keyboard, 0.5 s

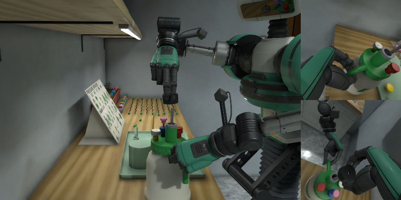R 58 137 764, 0 100 0, -13 0 -99, 36, tips 15 21 124, 24 72 125, 6 72 126, -10 44 56, -22 42 50. L 93 295 691, -5 58 81, 97 -17 18, 10, tips 15 -34 124, 23 -60 125, 6 -59 125, -10 -40 59, -21 -40 54. Base. Camera 474, 0 20 98, 100 -1 0

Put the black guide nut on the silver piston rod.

R> d8 f28 w10 x15 L> x10 ring 0 -2 -2 little 0 -1 -1
